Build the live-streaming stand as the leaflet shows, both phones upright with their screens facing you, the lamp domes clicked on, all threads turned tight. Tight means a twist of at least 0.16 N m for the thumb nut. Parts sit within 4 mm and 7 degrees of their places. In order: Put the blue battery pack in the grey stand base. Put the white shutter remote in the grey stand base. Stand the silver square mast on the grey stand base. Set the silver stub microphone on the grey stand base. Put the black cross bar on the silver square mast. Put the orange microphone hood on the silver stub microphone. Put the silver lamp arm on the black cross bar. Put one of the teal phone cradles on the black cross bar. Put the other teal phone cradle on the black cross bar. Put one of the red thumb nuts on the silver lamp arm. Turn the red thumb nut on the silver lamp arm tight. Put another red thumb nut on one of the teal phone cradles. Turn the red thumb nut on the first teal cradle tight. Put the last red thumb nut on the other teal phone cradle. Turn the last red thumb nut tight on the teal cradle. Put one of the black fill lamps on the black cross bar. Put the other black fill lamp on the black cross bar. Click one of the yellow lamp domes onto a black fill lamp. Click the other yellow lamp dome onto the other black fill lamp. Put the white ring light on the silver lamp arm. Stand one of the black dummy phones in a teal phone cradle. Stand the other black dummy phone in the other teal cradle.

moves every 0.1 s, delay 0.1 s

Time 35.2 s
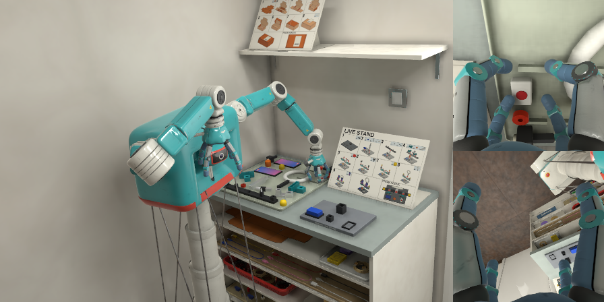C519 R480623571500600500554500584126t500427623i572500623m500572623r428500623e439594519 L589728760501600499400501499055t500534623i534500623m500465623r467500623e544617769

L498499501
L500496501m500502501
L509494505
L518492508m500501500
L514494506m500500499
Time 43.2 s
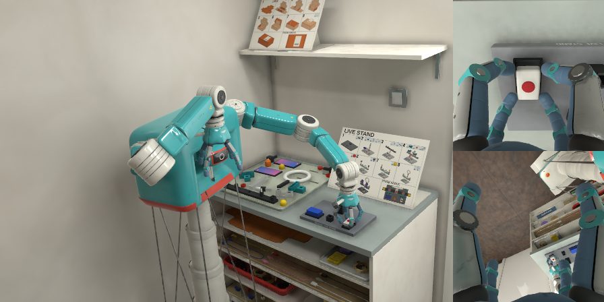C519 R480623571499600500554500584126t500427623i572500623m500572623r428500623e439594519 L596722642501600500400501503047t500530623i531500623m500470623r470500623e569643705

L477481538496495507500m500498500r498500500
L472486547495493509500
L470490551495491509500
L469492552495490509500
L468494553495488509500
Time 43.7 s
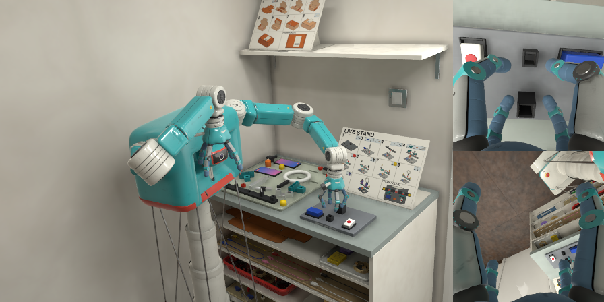C519 R480622571499600500554500584126t500427623i572500623m500572623r428500623e439594519 L583714662489599491401488493058t500535623i536500623m500464623r464500623e567635732

L468495553495487509500
L468497553496486509500
L469498554497484508500e473471542
L469498554498483507500
L469498553499482507500
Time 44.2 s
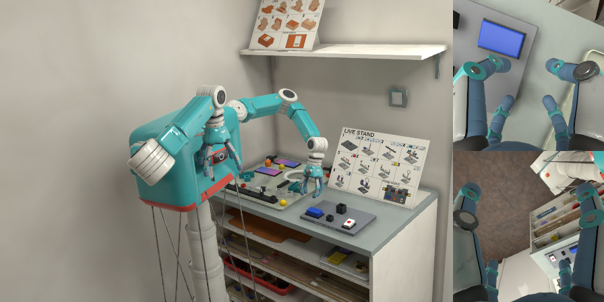C519 R480622571499600500554500584126t500427623i572500623m500572623r428500623e439594519 L566712691477595479409471469058t500535623i536500623m500464623r464500623e554623760

L469500553500480506500
L469501554501479504500
L469501555503478503500
L470501554504477503500
L470502554505477502500
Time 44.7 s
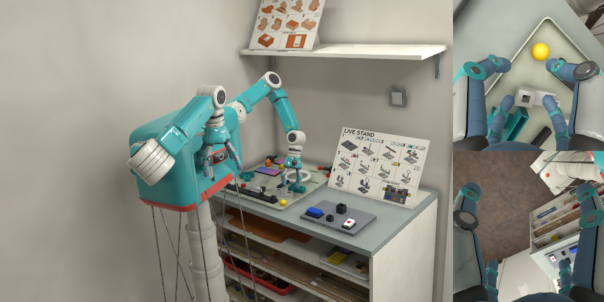C519 R480622571499600500554500584126t500427623i572500623m500572623r428500623e439594519 L548713720478593470431464438058t500535623i536500623m500464623r464500623e538604772

L470503554506477500500
L471504553508476499500
L472505552510476499500
L472507552512476498500
L473509551513476497500
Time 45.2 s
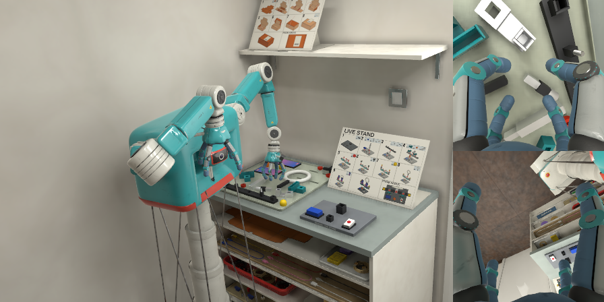C519 R480622571500600500554500584126t500427623i572500623m500572623r428500623e439594519 L532716748490596476467474410058t500535623i536500623m500464623r464500623e530592773

L475510547513478497500
L478512540512482498500
L483514530510487498500
L490514519507492499500
L495508509
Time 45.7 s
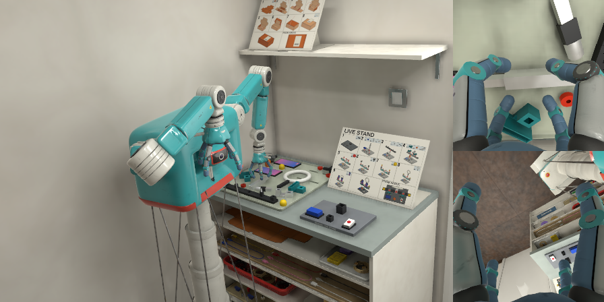C519 R480622571500600500554500584126t500427623i572500623m500572623r428500623e439594519 L520723771500600496502496400058t500535623i536500623m500464623r464500623e530597775

L498502503501499500500
hold
hold
hold
hold
L501499499
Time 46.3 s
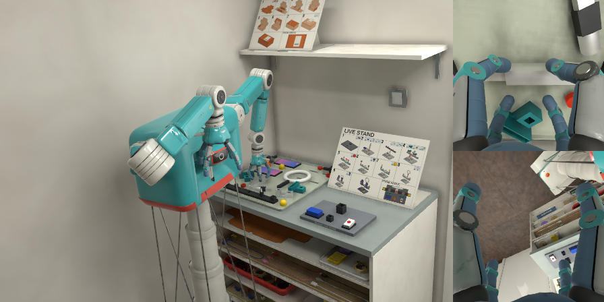C519 R480622571500600500554500584126t500427623i572500623m500572623r428500623e439594519 L519725773500600499505499400058t500535623i536500623m500464623r464500623e531600775

hold
hold
hold
L500501500t500498500i497500500m500504499r504500499
L500504500t500493499i490500498m500510498r510500498
L500509500t500498499i497500499m500504499r504500499
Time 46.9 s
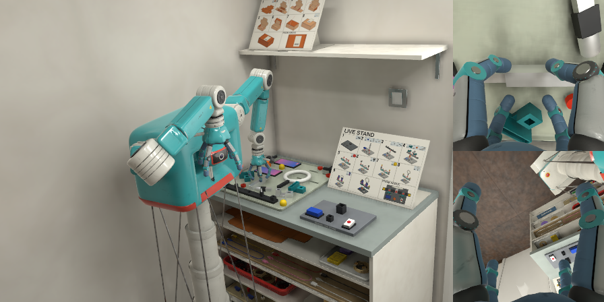C519 R480622571500600500554500584126t500427623i572500623m500572623r428500623e439594519 L519726773500600499505499400055t500534623i534500623m500466623r466500623e531600775

L500511500t500501501i501500501m500499501r498500501
L500510500t500503501m500496501
L500506500r497500501
L500502501i501500500
hold
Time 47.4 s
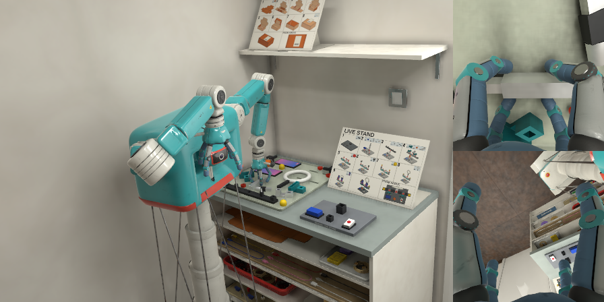C519 R480622571500600500554500584126t500427623i572500623m500572623r428500623e439594519 L519730773500600499505499400053t500534623i533500623m500467623r467500623e532605776

hold
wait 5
Lt500495500i495500500m500505500r505500500
L499499500
Lt500495500i495500500m500505500r505500500
Lt500495500i495500500m500505500r505500500
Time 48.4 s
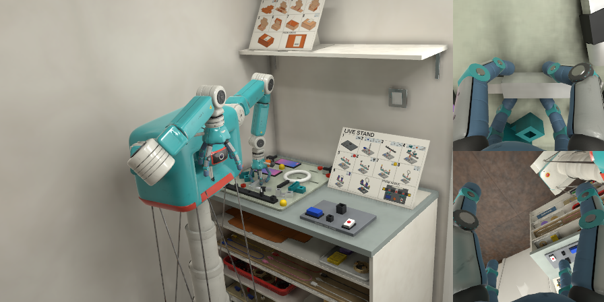C519 R480622571500600500554500584126t500427623i572500623m500572623r428500623e439594519 L519730773500600499505499400046t500530623i530500623m500470623r470500623e532605776

Lt500495500i495500500m500505500r505500500
Lt500495500i495500500m500505500r505500500
Lt500495500i495500500m500505500r505500500
Lt500495500i495500500m500505500r505500500
Lt500500499i495500500m500501500r501500500
L500499501t500490495i486500493m500515493r515500493
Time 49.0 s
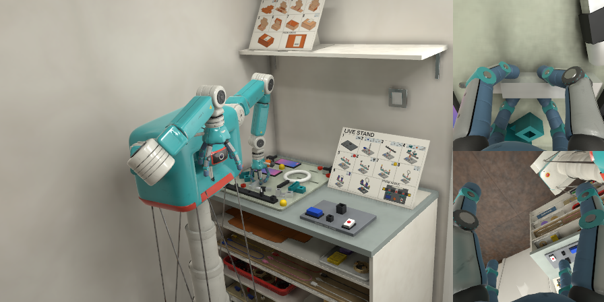C519 R480622571500600500554500584126t500427623i572500623m500572623r428500623e439594519 L519730773500600499505499400033t500523624i523500624m500476624r477500624e532605776

Lt500479489i472500484m500528484r529500483
Lt500473484i464500474m500537474r537500473
L500497500m500535476r536500475
L500494500
L499489500
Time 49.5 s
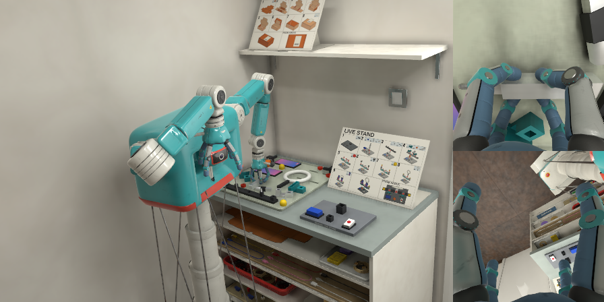C519 R480622571500600500554500584126t500427623i572500623m500572623r428500623e439594519 L519730773500600499505499400028t500520622i520500622m500479622r479500622e532605776

L499483500
L506476495499501499500
L518470486497503497500
L529468475494506495500
L536470466492509492500
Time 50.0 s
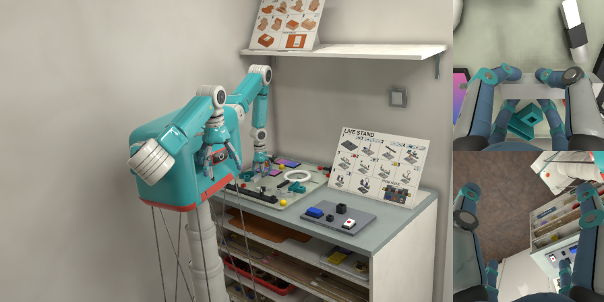C519 R480622571500600500554500584126t500427623i572500623m500572623r428500623e439594519 L524718769503600496502496400028t500520622i520500622m500479622r479500622e530594774

L538476462490512490500
L538480461489514488500e482491505
L534483462490515487500e481499509
L532486463491515486500e484505511
L531487461490516484500e487511511
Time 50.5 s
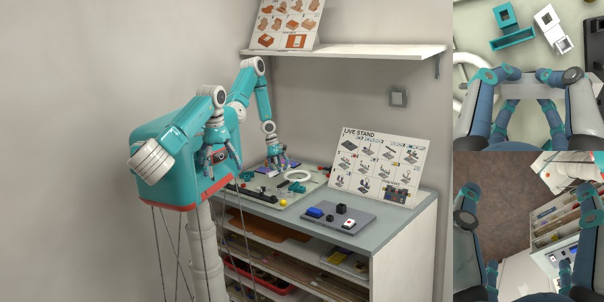C519 R480622571500600500554500584126t500427623i572500623m500572623r428500623e439594519 L545707749521595476475481405028t500520622i520500622m500479622r479500622e522585774

L531488460490517481500e494514509
L531489457491518478500
L530489455492518476500
L529490454493518475500
L528491454493517473500
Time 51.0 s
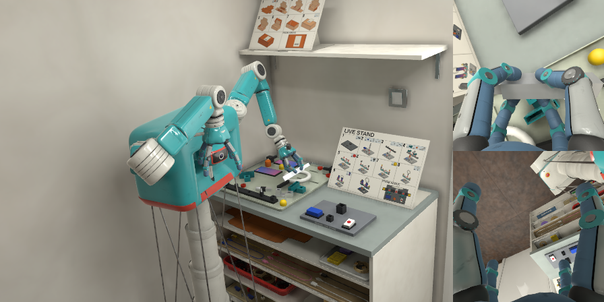C519 R480622571500600500554500584126t500427623i572500623m500572623r428500623e439594519 L563701726543576452439485422028t500520622i520500622m500479622r479500622e522592776

L527492454494516471500
L526494455496514470500
L526494455498513469500
L525495455499511468500
L526495455499509468500
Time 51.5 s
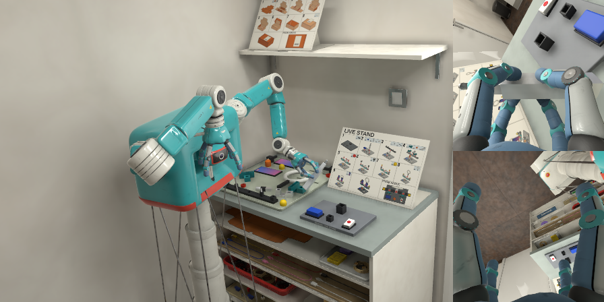C519 R480622571500600500554500584126t500427623i572500623m500572623r428500623e439594519 L578697701561543433421522442028t500520622i520500622m500479622r479500622e541607770

L526496454499507468500e534538467
L525497455500505469500
L523499458501502471500
L519502467501501477500
L514506478501500484500
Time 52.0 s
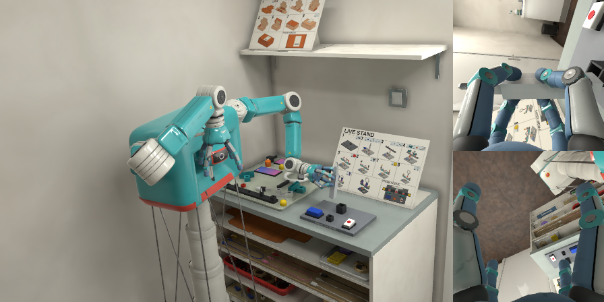C519 R480622571500600500554500584126t500427623i572500623m500572623r428500623e439594519 L593695677568506427441563450028t500520622i520500622m500479622r479500622e558627754

L508506488501500491500
L502503495t500476486i466499475m499535475r535499475
hold
hold
hold
hold
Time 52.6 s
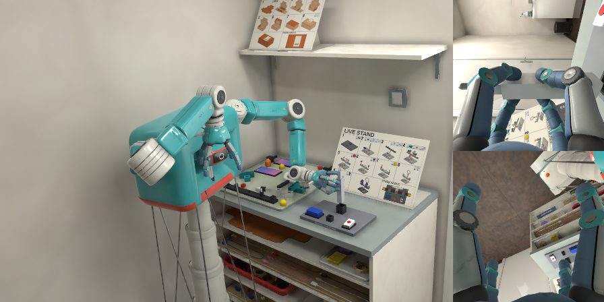C519 R480622571500600500554500584126t500427623i572500623m500572623r428500623e439594519 L596698672568499427448570451028t500520622i520500622m500479622r479500622e561635747

L500501500500499500500
L501504500500498500500
L500505500
L500505500
L499506501
L499506501
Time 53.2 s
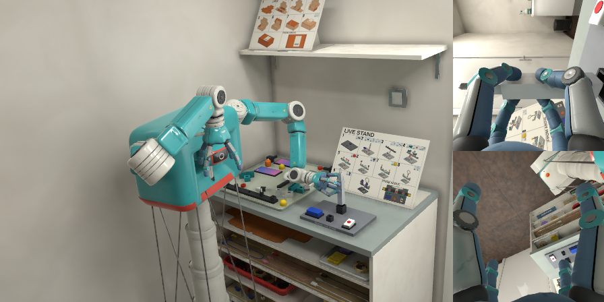C519 R480622571500600500554500584126t500427623i572500623m500572623r428500623e439594519 L596700672570500428449570450028t500520622i520500622m500479622r479500622e561637746

L499507500i466499475m499535475r535499474
L499508500i466499475m499535475r536499474
L500509500i466499475m499535475r535499475
L500510500i466499475m499535475r535499475
L499510500i466499475m499535475r535499475
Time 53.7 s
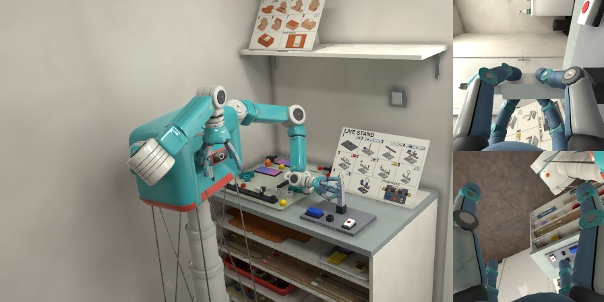C519 R480622571500600500554500584126t500427623i572500623m500572623r428500623e439594519 L596705672570499428449570450028t500520622i520500622m500479622r479500622e561641744

L499509500i466499475m499535475r535499475e501507493
L500507501i466499475m499535475r535499474
L500504500i466499475m499535475r535499474
Lt500477486i466499475m499535475r535499475
Li466499475m499535475r535499475
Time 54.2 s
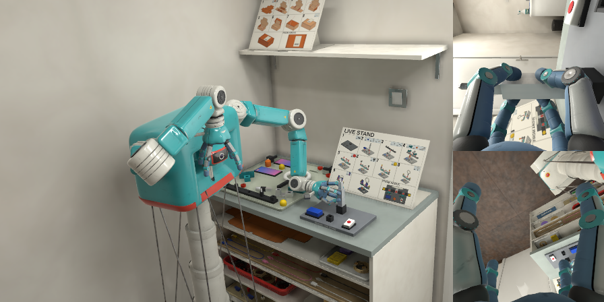C519 R480622571500600500554500584126t500427623i572500623m500572623r428500623e439594519 L596710672570499428449570450028t500520622i520500622m500479622r479500622e561645742

Li466499475m499535475r535499475
Li466499475m499535475r535499475
Lt500482491i472499483m499528483r528499483
L499500501t500494498i490499496m500511496r511499496
Lt500501500i501500500m500499500r499500500
L499500502t500502500i502500500m500498500r498500500
L498500502t500503500i503500500m500497500r497500500
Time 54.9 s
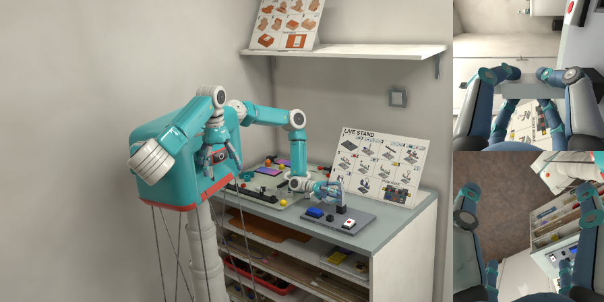C519 R480622571500600500554500584126t500427623i572500623m500572623r428500623e439594519 L596710672570499428449570450030t500521623i522500623m500478623r478500623e561645742

L496500504t500503500i503500500m500497500r496500500
L494499507t500508500i508500500m500492500r492500500
L490498510t500508500r492500500
L487498513t500505500m500495500r495500500
L486498515
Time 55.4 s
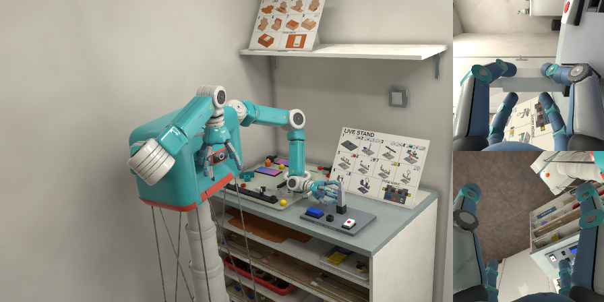C519 R480622571500600500554500584126t500427623i572500623m500572623r428500623e439594519 L593711675570500428449570450046t500530623i529500623m500470623r470500623e560645744

L485499516499499501500
L482498522495498510500
L480497529490496521500
L479497533485493530500e492481522
L479498534483490535500e491479521
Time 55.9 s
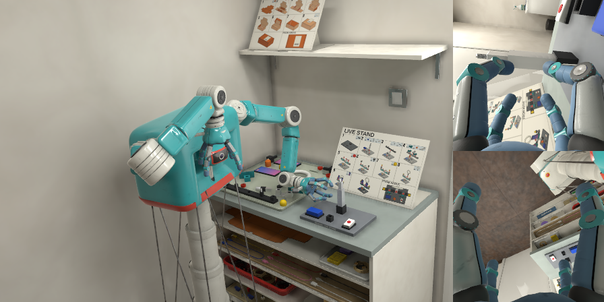C519 R480622571499600500554500584126t500427623i572500623m500572623r428500623e439594519 L584710686572505431441557443049t500531623i531500623m500468623r468500623e556641752

L479499534483488535500
L479500534483486535500
L478500533483484534500
L477499533483482533500
L477499533484481532500
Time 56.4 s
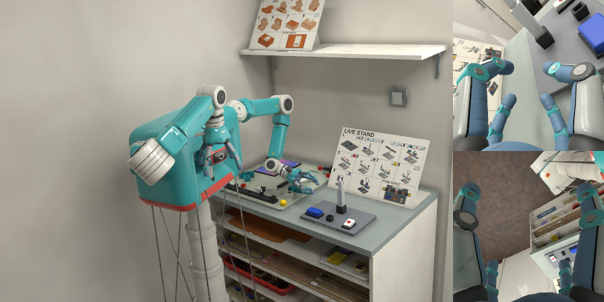C519 R480622571500600500554500584126t500427623i572500623m500572623r428500623e439594519 L573711704575532442441492419050t500531623i531500623m500468623r468500623e550629764

L476500533484479531500
L475501532484477530500
L475501531485476529500
L474501531485474528500
L473501530486473527500
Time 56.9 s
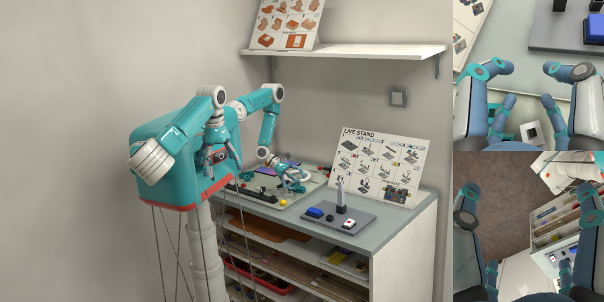C519 R480622571500600500554500584126t500427623i572500623m500572623r428500623e439594519 L559713722569559457495445416050t500531623i531500623m500468623r468500623e541616772

L472501529486472526500
L471502528487470526500
L471502526488469525500
L471502525489467524500
L471502523490466522500
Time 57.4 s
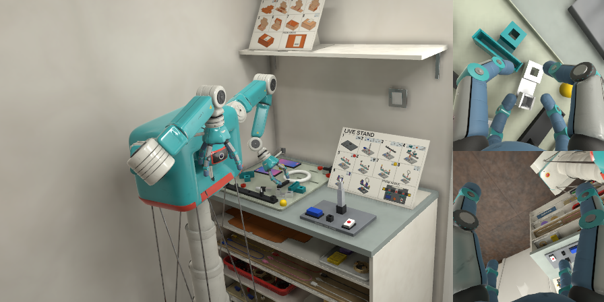C519 R480622571500600500554500584126t500427623i572500623m500572623r428500623e439594519 L543715738553580472563441449050t500531623i531500623m500468623r468500623e534605775

L470503522491466522500
L470504520492465521500
L470505518493464520500
L473506515494465519500
L477509511496469516500
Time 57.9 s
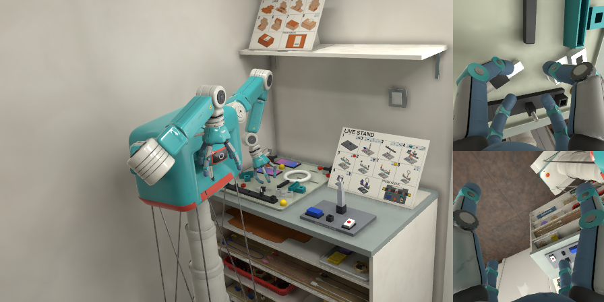C519 R480622571500600500554500584126t500427623i572500623m500572623r428500623e439594519 L526718749530594485595471512050t500531623i531500623m500468623r468500623e530600776

L484512507497477512500
L490513504498486507500
L496508502500493503500
hold
L500499500500500500500
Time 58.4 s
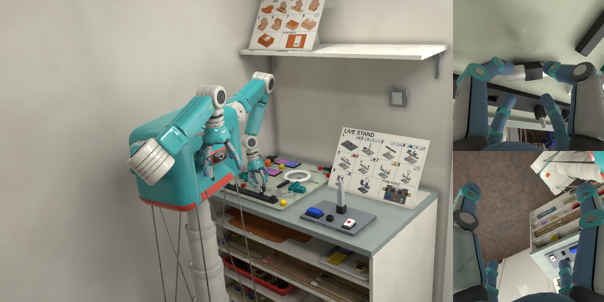C519 R480622571500600500554500584126t500427623i572500623m500572623r428500623e439594519 L518724752517598488587491548050t500531623i531500623m500468623r468500623e532604776

hold
hold
L500501500t500501500
L500504500499500500500t500496499i493500498m500507498r508500498
L499509501t500498500i498500500m500502500r502500500
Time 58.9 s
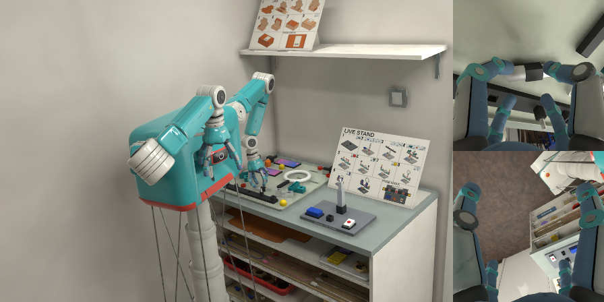C519 R480622571500600500554500584126t500427623i572500623m500572623r428500623e439594519 L518724752517598488587491548050t500531623i531500623m500468623r468500623e532605776

L499513500t500494499i491500498m500509498r510500498
L500512500t500501501i502500501m500499501r499500501
L500507500m500498501r497500501
hold
L499500500
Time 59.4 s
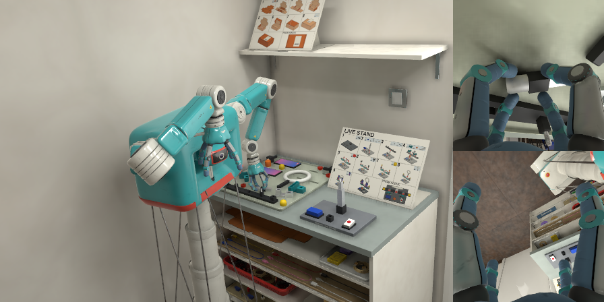C519 R480622571500600500554500584126t500427623i572500623m500572623r428500623e439594519 L518730752516598487587492548043t500529623i528500622m500473623r473500623e535611776

hold
Lm500499500
Lt500496500i496500500m500504500r504500500
Lt500495500m500505500r505500500
Lt500495500i495500500r505500500
